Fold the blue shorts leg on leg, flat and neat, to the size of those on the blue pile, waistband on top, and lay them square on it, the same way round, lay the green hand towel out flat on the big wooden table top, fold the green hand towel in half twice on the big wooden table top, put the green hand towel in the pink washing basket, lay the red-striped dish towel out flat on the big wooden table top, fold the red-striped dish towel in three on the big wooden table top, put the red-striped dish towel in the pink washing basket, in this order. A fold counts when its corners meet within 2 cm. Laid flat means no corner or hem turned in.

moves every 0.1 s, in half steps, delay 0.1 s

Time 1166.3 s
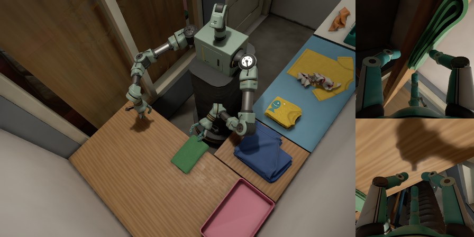C562 R389825430500600500522500597033t500476647i521512647m479512647e397769501 L476853392434547441540455420069t500543647i537479647m463479646e551793377

L491496492
L491496490
L491496490
L491496490
L491496492
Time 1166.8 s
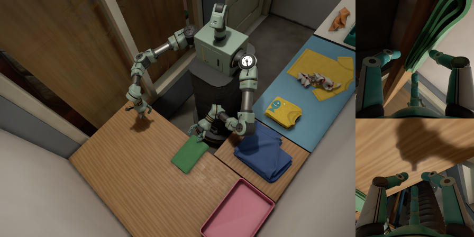C562 R389825430500600500522500597033t500476647i521512647m479512647e397769501 L474853390434547441540456420069t500543647i537479647m463479646e550792377

L491496492
L491496492
L491496492
L491496492
L491498492
